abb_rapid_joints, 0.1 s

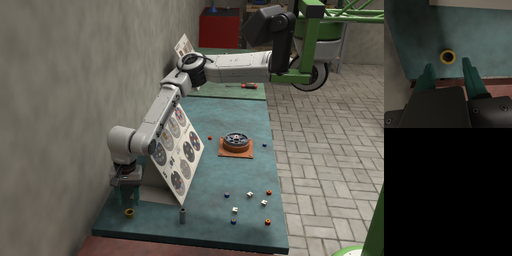R joints 18 85 -115 91 84 -65 156, 865 184 69, 0 0 -100, -99 -16 0, 46. Torso joints 540. Base. Camera 543 1056 799, 12 -88 -46, -99 -14 1
MoveAbsJ [17.6,85.2,-114.7,90.9,84.4,-65.4,156.4], vmax, fine, tool0;
g_MoveTo 46.0;
Set_torso [539.6];
Set_base [0.0,0.0,0.0];

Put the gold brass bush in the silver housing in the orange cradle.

MoveAbsJ [16.7,83.0,-116.7,88.4,83.0,-63.2,156.1], vmax, fine, tool0;
Set_base [0.1,0.1,0.0];
